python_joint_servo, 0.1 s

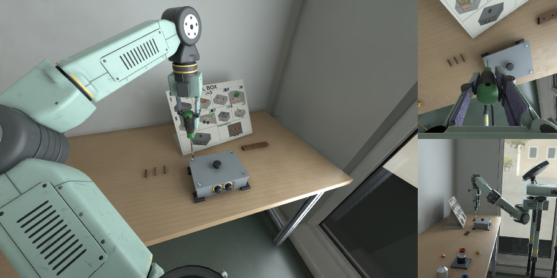R joints -46 121 67 93 56 108 -39, 657 -76 245, 0 0 -100, -34 -94 0, 30. Torso joints 598. Base. Head -16 37. Camera 239 -23 491, 77 -21 -61, -27 -96 0
arm.servo_j([-0.808, 2.104, 1.167, 1.627, 0.983, 1.887, -0.675])
arm.gripper.move(0.030)
torso.move(0.598)
base.move(0.000, 0.000, 0.000)
head.move(-0.272, 0.652)

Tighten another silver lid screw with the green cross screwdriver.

arm.servo_j([-0.813, 2.114, 1.173, 1.626, 0.974, 1.879, -1.192])
arm.gripper.move(0.000)
head.move(-0.271, 0.652)
